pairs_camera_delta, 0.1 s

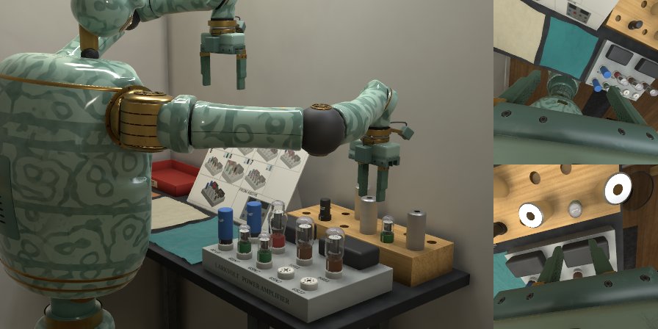R 280 65 1546, -1 97 24, 60 20 -77, 42. L -58 -202 1706, 1 97 24, 73 16 -67, 110. Base. Camera 624, 0 -97 -24

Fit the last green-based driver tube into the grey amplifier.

R: position x=+36 y=+3 z=+18 rotation rx=+0.0 ry=-0.2 rz=-1.0 | L: position x=+0 y=+0 z=+0 rotation rx=-0.1 ry=+0.0 rz=+0.0 | base forward=+0 left=+0 turn_left=+0.0
